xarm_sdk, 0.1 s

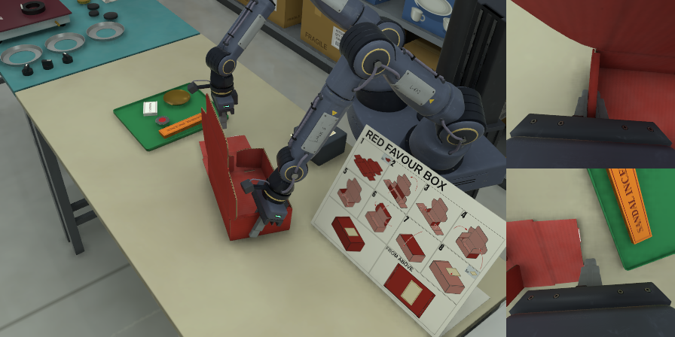R 537 -246 44, 0 0 -100, -1 -100 0, 0. L 563 182 25, 41 0 -91, 0 -100 0, 9. Base. Camera 833 1059 1052, -22 -71 -67, -96 28 1
right.set_servo_cartesian([537.0, -246.0, 44.3, -180.0, 0.0, -0.7])
right.set_gripper_position(0)
left.set_servo_cartesian([563.4, 182.1, 24.5, 179.9, -24.1, -0.1])
left.set_gripper_position(72)
base.move(0.0, 0.0, 0.0)

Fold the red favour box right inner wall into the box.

right.set_servo_cartesian([538.2, -245.5, 41.4, -180.0, 0.0, -0.6])
right.set_gripper_position(3)
left.set_servo_cartesian([563.2, 182.3, 20.9, 180.0, -24.9, -0.3])
left.set_gripper_position(60)
base.move(0.0, -0.1, 0.0)
